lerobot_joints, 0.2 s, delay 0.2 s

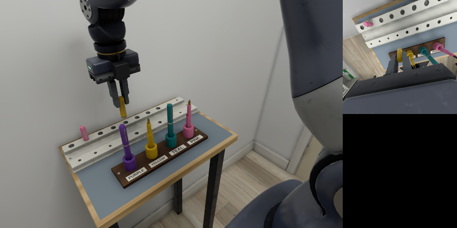R joints -9 37 80 0 62 10, 537 80 156, 0 0 -100, 0 -100 0, 15. Torso joints 517. Base. Camera 81 258 434, 66 -49 -57, -61 -79 -3
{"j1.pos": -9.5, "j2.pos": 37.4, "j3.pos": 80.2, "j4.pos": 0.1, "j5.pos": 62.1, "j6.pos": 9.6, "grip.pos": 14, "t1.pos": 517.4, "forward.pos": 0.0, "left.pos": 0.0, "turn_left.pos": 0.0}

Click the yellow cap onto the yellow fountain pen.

{"j1.pos": -7.3, "j2.pos": 26.4, "j3.pos": 91.6, "j4.pos": 0.0, "j5.pos": 62.1, "j6.pos": 7.4, "grip.pos": 0, "t1.pos": 517.4, "forward.pos": 0.1, "left.pos": 0.1, "turn_left.pos": 0.0}
